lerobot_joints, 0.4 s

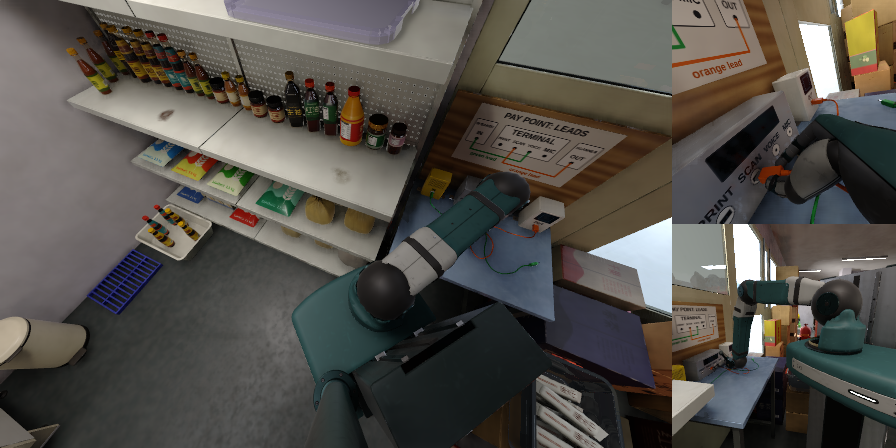R joints 81 74 91 -53 72, 202 -664 47, 67 -57 -48, -65 -76 0, 6, tips 16 30 124, 16 58 125, 6 45 62. Torso joints 731. Base. Camera 0 142 867, 46 -23 -86, -45 -89 0
{"j1.pos": 81.0, "j2.pos": 74.4, "j3.pos": 91.1, "j4.pos": -52.9, "j5.pos": 71.9, "grip.pos": 6, "thumb_x.pos": 15.6, "thumb_y.pos": 30.3, "thumb_z.pos": 124.1, "index_x.pos": 15.8, "index_y.pos": 57.9, "index_z.pos": 125.1, "middle_x.pos": 6.4, "middle_y.pos": 44.9, "middle_z.pos": 62.2, "t1.pos": 730.8, "forward.pos": 0.0, "left.pos": 0.0, "turn_left.pos": 0.0}

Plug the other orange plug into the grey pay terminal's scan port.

{"j1.pos": 80.6, "j2.pos": 75.0, "j3.pos": 90.0, "j4.pos": -52.2, "j5.pos": 72.0, "grip.pos": 0, "thumb_x.pos": 17.9, "thumb_y.pos": 53.0, "thumb_z.pos": 116.0, "index_x.pos": 19.3, "index_y.pos": 37.4, "index_z.pos": 116.1, "middle_x.pos": 6.4, "middle_y.pos": 44.9, "middle_z.pos": 62.0, "t1.pos": 730.8, "forward.pos": 0.1, "left.pos": 0.0, "turn_left.pos": 0.0}
